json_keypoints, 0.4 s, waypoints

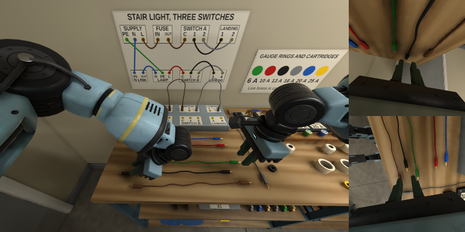R 389 -222 113, -1 9 -100, 100 2 0, 23. L 385 141 47, -2 73 -68, -100 -2 1, 19. Base. Head 0 42. Camera 195 0 465, 74 0 -67, 0 -100 0
{"right": {"points": [390.1, -232.1, 232.5, 367.7, -222.0, 113.0, 411.2, -221.1, 112.9]}, "left": {"points": [387.2, 52.6, 129.0, 365.0, 140.1, 47.6, 404.4, 141.0, 47.4]}, "base": [0.0, 0.0, 0.000], "head": [0.001, 0.732]}

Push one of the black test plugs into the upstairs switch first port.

{"right": {"points": [390.3, -231.9, 232.5, 367.9, -221.7, 113.0, 411.4, -220.8, 112.9]}, "left": {"points": [386.5, 88.1, 96.9, 365.0, 175.8, 15.5, 404.5, 176.4, 15.3]}, "base": [0.0, 0.2, 0.000], "head": [0.000, 0.732]}
